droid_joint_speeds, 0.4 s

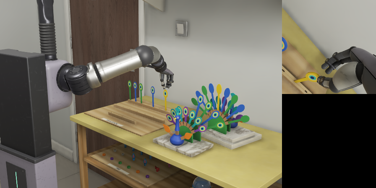R joints 116 40 55 78 -98 -51 55, 649 -208 160, 2 -1 -100, 98 -18 2, 14, tips 12 26 104, 20 53 105, 6 52 105, -9 34 55. Torso joints 731. Base. Camera -975 -1233 660, 78 57 -27, 59 -81 -1

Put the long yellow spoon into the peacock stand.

[-0.10, 0.00, -0.06, 0.01, -0.08, 0.15, 0.05, 0.88, 0.000, 0.007, 0.001, 0.000, -0.008, 0.000, -0.002, -0.008, 0.000, 0.000, 0.000, 0.000, 0.000, 0.000, 0.000, 0.000]
